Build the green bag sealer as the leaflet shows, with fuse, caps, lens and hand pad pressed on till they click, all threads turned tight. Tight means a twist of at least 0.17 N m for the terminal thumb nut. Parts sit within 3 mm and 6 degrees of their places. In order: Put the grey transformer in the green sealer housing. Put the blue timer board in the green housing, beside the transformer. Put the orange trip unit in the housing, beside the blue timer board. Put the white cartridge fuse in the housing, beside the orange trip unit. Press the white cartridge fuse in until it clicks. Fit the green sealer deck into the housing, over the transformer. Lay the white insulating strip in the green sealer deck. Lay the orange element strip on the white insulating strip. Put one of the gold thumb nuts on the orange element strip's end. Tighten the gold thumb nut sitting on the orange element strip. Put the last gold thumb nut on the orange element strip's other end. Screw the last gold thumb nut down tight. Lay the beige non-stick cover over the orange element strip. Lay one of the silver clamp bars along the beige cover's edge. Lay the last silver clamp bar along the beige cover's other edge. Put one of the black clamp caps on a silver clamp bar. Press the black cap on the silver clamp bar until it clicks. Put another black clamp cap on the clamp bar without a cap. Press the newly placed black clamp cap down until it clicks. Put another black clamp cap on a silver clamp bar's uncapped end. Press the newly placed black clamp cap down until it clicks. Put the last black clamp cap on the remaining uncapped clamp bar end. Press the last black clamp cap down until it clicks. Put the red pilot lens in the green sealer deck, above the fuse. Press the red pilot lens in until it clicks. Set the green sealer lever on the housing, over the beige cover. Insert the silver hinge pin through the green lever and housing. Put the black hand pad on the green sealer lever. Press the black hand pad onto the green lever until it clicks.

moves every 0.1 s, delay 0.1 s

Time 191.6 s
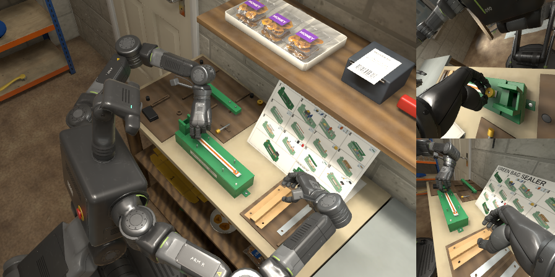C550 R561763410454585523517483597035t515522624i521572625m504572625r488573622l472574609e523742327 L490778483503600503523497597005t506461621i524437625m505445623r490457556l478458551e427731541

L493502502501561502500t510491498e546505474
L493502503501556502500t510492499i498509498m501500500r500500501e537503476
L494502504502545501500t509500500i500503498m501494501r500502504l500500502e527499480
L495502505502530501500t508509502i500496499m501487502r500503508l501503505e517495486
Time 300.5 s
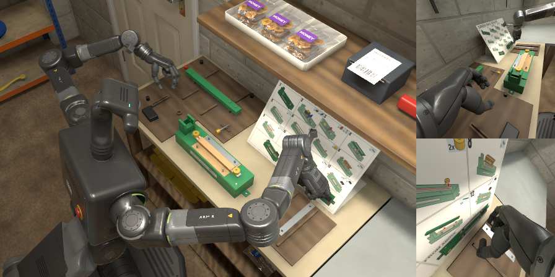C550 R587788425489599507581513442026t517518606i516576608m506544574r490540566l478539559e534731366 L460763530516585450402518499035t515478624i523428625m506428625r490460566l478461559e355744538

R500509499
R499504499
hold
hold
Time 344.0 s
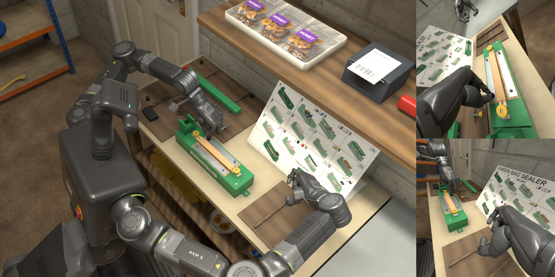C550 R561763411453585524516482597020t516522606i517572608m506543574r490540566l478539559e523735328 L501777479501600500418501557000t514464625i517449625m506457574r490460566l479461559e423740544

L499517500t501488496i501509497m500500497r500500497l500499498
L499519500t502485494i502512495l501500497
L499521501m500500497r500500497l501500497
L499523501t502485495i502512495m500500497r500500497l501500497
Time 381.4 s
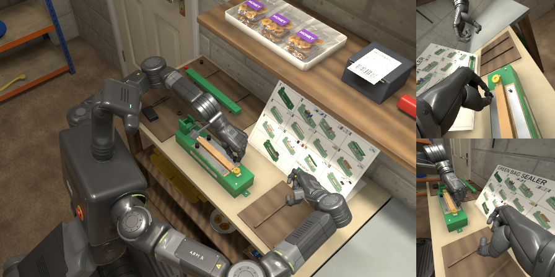C550 R562764411453585524516482597020t516522606i517572608m506543574r490540566l478539559e523735328 L524777453513599499419511557004t512468624i516444625m507455563r490457556l478458551e450745529

hold
L499502500
L499503500
L499504500
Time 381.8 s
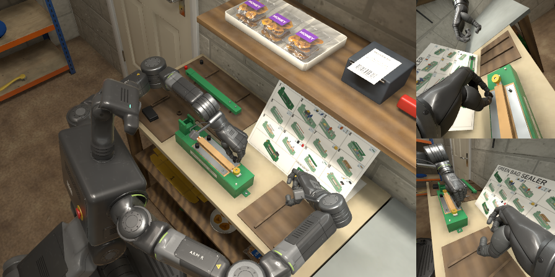C550 R562764411453585524516482597020t516522606i517572608m506543574r490540566l478539559e523735328 L524778453513599499418511557004t512468624i516444625m507455563r490457556l478458551e450745529

L498504501
L498503501t504487496
hold
hold
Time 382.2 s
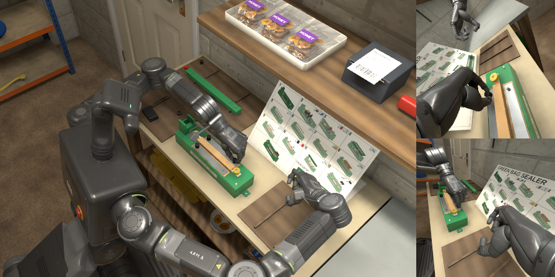C550 R562764411453585524516482597020t516522606i517572608m506543574r490540566l478539559e523735328 L524780453513599499419511557004t513468624i516444625m507455563r490457556l478458551e450746529

Lt502490497i501509497
Lt500496499i500503499
Lt499500500i500499500
Lt500501500i500499500
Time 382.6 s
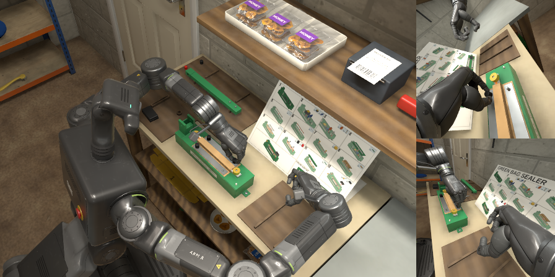C550 R562764411453585524516482597020t516522606i517572608m506543574r490540566l478539559e523735328 L524780453513599499419511557004t513468624i516443625m507455563r490457556l478458551e450746529

Lt500502500i500499500
Lt501503500i500498500
Lt500505500i499494500m500500501r500500501l500500501
L499499500t501504500i499493500m500502504r500502503
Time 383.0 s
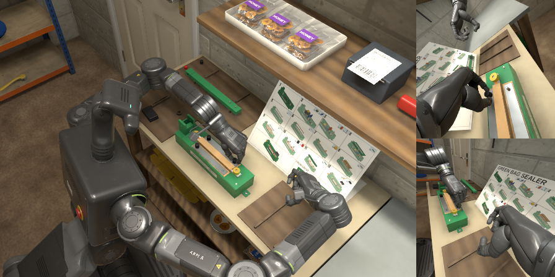C550 R562764411453585524516482597020t516522606i517572608m506543574r490540566l478539559e523735328 L524780453513599499419511557007t513470624i516441626m507455563r490457556l478458551e450746529

Lt501501500m500503506r500503504l501502505
Lt502499500m500501505r500503505l500501503
Lm500500503r500501506l501503504
L499495500t501499500m500500502r500500505l501502503
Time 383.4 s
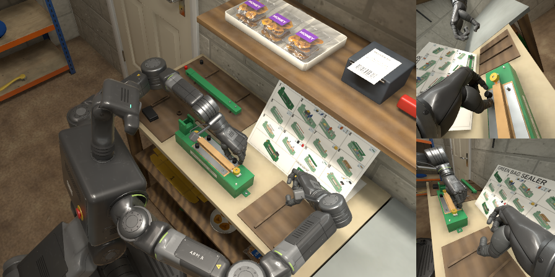C550 R562764411453585524516482597020t516522606i517572608m506543574r490540566l478539559e523735328 L524780453513599499418511557013t514474624i515435626m507457567r490460560l478460554e450746529

L499491500t500497500i500503500m499500506r500499504l501501504
L500489501500500504500t500495500i500506500
L501490501501500509500t500495500
L502492501501500510500t500496500i501507500m500499501
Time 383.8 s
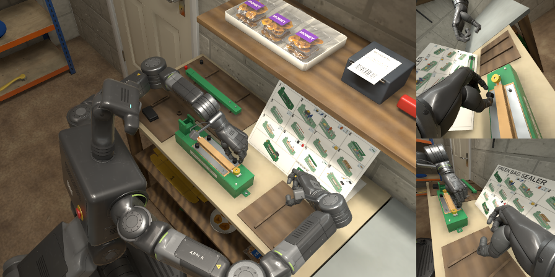C550 R562764411453585524516482597020t516522606i517572608m506543574r490540566l478539559e523735328 L524778453511599499418510557009t515471624i515436626m506457573r490460566l479461559e451745528

L501495501501500508500t500496500i501506500
L500499501500500505500t500496500i501506500
Lt500496500i501507500
L498500500t500496500
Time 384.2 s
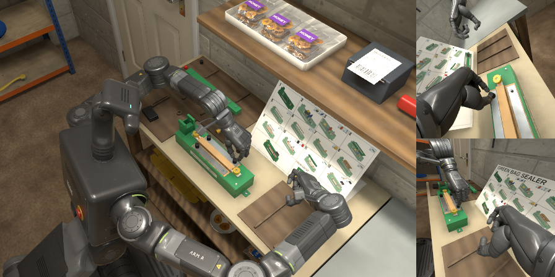C550 R562764411453585524517482597020t516522606i517572608m506543574r490540566l478539559e523735328 L525776453500600500418499557000t515465624i516444626m506456574r490459566l479461559e454742525

Lt500495500
Lt500495500
Lt500495500i500501500
Lt500496499i500504499
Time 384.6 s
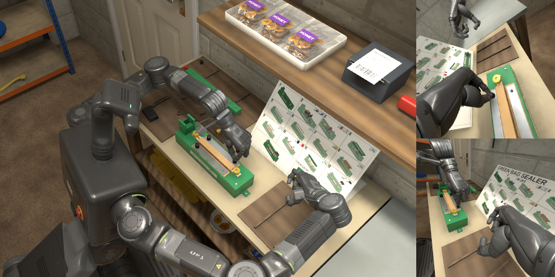C550 R562764411453585524516482597020t516522606i517572608m506543574r490540566l478539559e523735328 L524776453499600500418499557000t515461625i517448626m506456574r490459566l479461559e454742525

L499500501t501495498i501507498m500500498r500500498l500499498
L499502500t501492497i502510497m500500497r500500497
L499504500m500500497l500500497
L498506500m500500497r500500497l500500498
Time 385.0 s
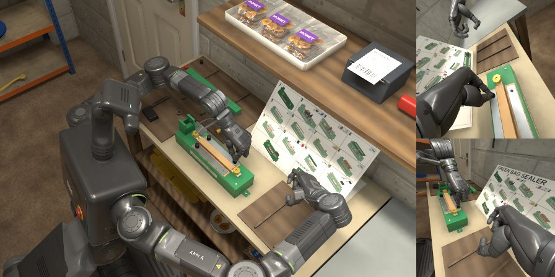C550 R562764411453585524516482597020t516522606i517572608m506543574r490540566l478539559e523735328 L525776453499600500418499557000t515460625i517450625m506456573r490459565l479460558e454743525

L499508500t501491497i501509497m500500497r500500497l500500498
L499510500t501490496i501510496m500500497r500500497l501499498
L499512500t501488496i501511496m500500497r500500497l501499498
L499513501t502487496i502511496m500500497r500500497l500499498
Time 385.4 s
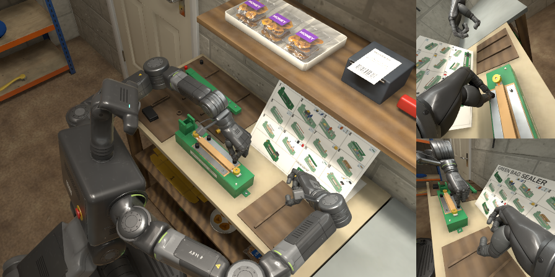C550 R561764411453585524516482597020t516522606i517572608m506543574r490540566l478539559e523735328 L525777453500600500418500557000t514461625i517451625m506456569r490459561l479460555e454743525

L499516501m500500497l500500498
L499518501m500500497r500499498l500500498
L499520500l500499498
L499523500m500499498r499499498
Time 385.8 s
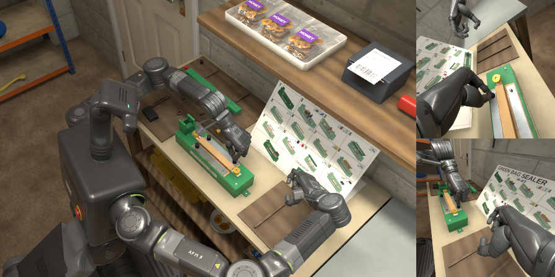C550 R561764411453585524516482597020t516522606i517572608m506543574r490540566l478539559e523735329 L525777453501600500418501557000t515461624i519452625m506456565r490459558l479460553e454743525

L499525500
R501500501 L500500501500500501500r499499499
hold
Lt502489496i500510496r500499499
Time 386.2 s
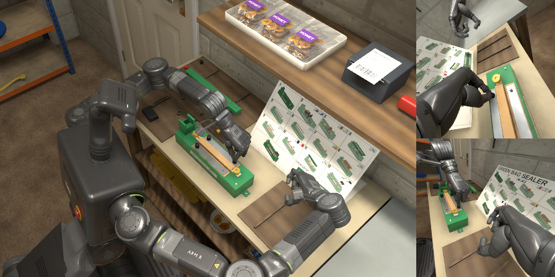C550 R561764411453585523516482597020t516522606i517572608m506543574r490540566l478539559e523736329 L524777453500600500418500557000t514460624i519451625m506455563r490458557l478458551e454743525

L498501500t501487495
Lt501485495i500510496
hold
L498501500r500499500
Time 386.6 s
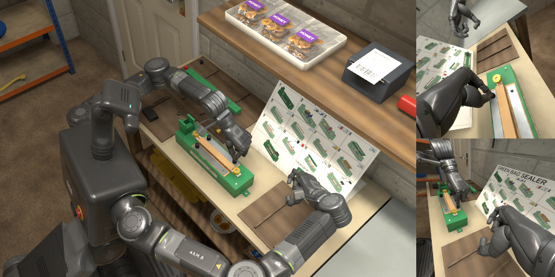C550 R562764411453585524517482597020t516522606i517572608m506543574r490540566l478539559e523735328 L525777453500600500418500557000t514461625i519453625m506455563r490458556l478458551e454743525

L498502500500501500500
L498500500t502487496i501509497
L499492500t502495498i500501499m500501503r500501502l500500501
L499484500t501507500i497488501m500502507r500502507l500501503
L499478500t501513500i496481501m500500508r500502508l501502507
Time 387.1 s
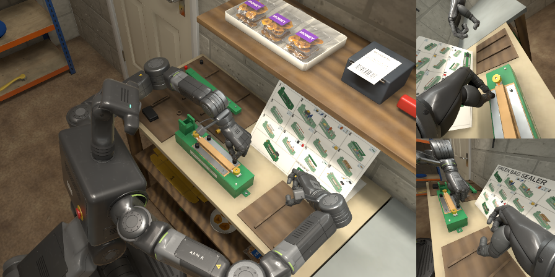C550 R562764411453585524517482597020t516522606i517572608m506543574r490540566l478539559e523735328 L525776453499600500418500558000t514461625i519452625m506455564r490457557l478458551e454743525

L498480500i497482500m500500506
L498487501m500500505r500501503
Lm500500502r500500502l500500502
L499499501m500500502r500500502
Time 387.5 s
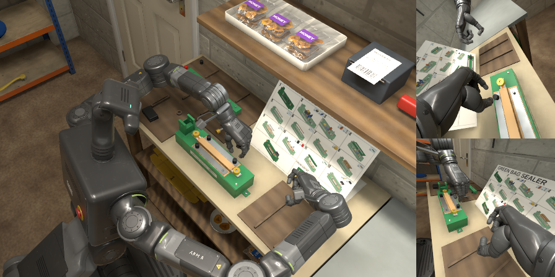C550 R562764411453585524516482597020t516522606i517572608m506543574r490540566l478539559e523735328 L524769453500600500418500558013t515473625i515433625m506456573r490459565l479460558e454740524

Lr500500501
hold
L497500507500498500500
L495501516500496500500
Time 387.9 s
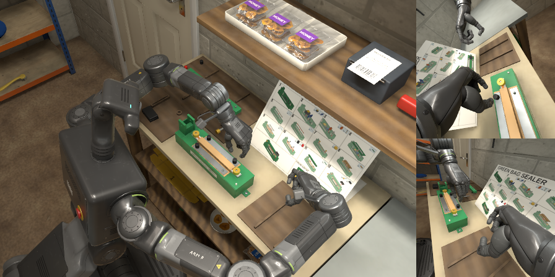C550 R562764411453585524516482597020t516522606i517572608m506543574r490540566l478539559e523735328 L525769453500600500418500558015t515474625i515432625m506456574r490459566l479460559e454740524

L492502533500494500500e481500517
L489503549500491500500
L486504561500488500500
L485505565500487500500
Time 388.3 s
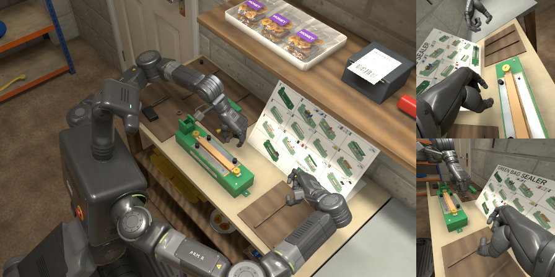C550 R562764411453585524516482597020t516522606i517572608m506543574r490540566l478539559e523735328 L522770465500600500414500551015t515474625i515432625m506456574r490460566l479460559e447740531

L485506567500487500500
L485506567501487500500e459504521
L485505567501487500500e461503517
L485504567500487500500e462503514
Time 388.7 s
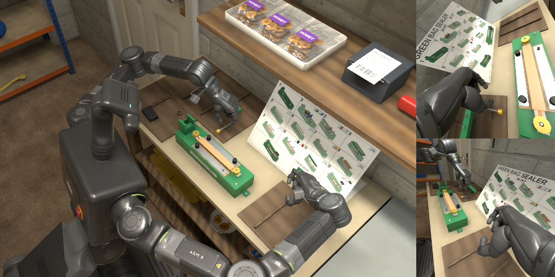C550 R562764412453585524516482597020t516522606i517572608m506543574r490540566l478539559e523735328 L517773492500600500406500534015t515474625i515432625m506456574r490460566l479460559e430743542

L485505568500487500500e465505511
L485506567500486500500e467504509
L485506567500486500500
R499499500 L485505567500487500500
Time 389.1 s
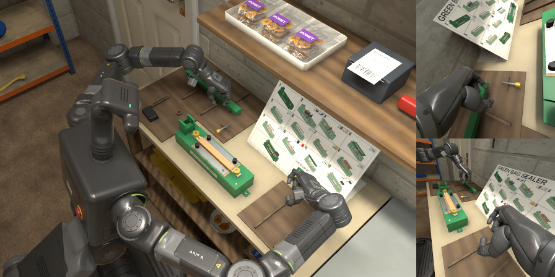C550 R562764411453585524517482597020t516522606i517572608m506543574r490540566l478539559e523735328 L511775519500600500401500516015t515474625i515432625m506456574r490460566l479460559e415745547

L485505567501487500500
L485505568501486500500
L485505567500487500500e486500501
L485505566500487500500e491499501
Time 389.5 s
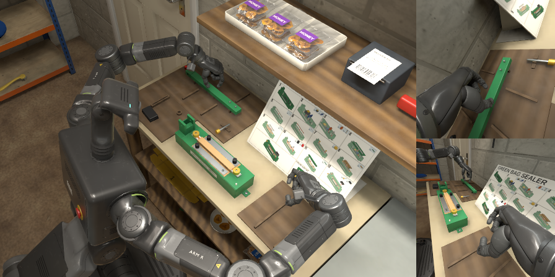C550 R562764411453585524516482597020t516522606i517572608m506543574r490540566l478539559e523735328 L505777546500600500400500497015t515474625i515432625m506456574r490460566l479460559e405747548

L485505566501487500500e497499501
L486506566501487500500e502501500
L486504566501487500500
L485504564501487500500
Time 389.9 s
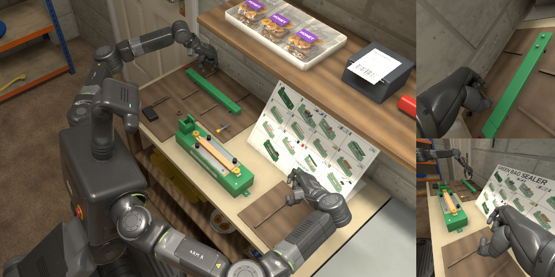C550 R562764412453585524516482597020t516522606i517572608m506543574r490540566l478539559e523735328 L499780577500600500403499477015t515474625i515432625m506456574r490460566l479460559e403746548

L486505560500487500500
L489504554500489500500
L491506543501491500500
L494508529501494500500
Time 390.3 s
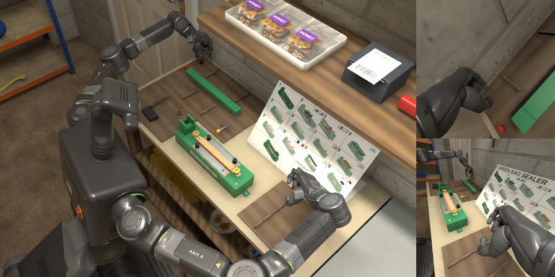C550 R562764412453585523517482597020t516522606i517572608m506543574r490540566l478539559e523735328 L494783601499600499408499461015t515474625i515432625m506456574r490460566l479460559e409746548

L496511516501496500500
L499511506
L500509501
L500505499
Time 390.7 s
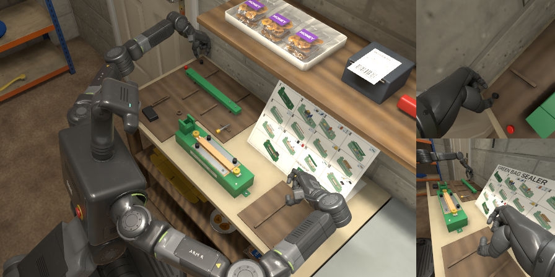C550 R561764412453585523516482597020t516522606i517572608m506543574r490540566l478539559e523735328 L493787607499600499410499456015t515474625i515432625m506456574r490460566l479460559e413748547

hold
hold
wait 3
L500499498
hold
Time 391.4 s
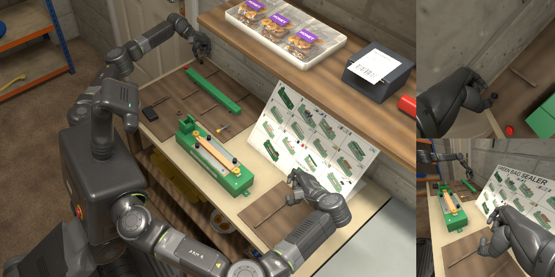C550 R562764412453585523516482597020t516522606i517572608m506543574r490540566l478539559e523735328 L493788607499600500410499456015t515474625i515432625m506456574r490460566l479460559e413748547

hold
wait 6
L498506498
L497514497501501499500
L497516498
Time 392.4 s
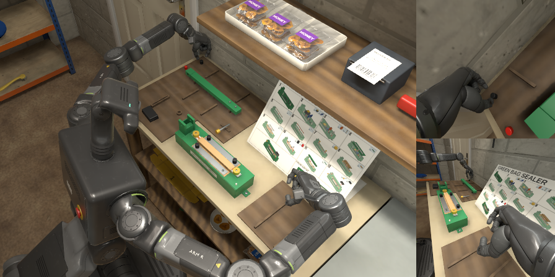C550 R562764412453585523516482597020t516522606i517572608m506543574r490540566l478539559e523735328 L493789607499600500410499456015t515474625i515432625m506456574r490460566l479460559e413749547

L498513499
L500507499e502500500
L500503499
hold
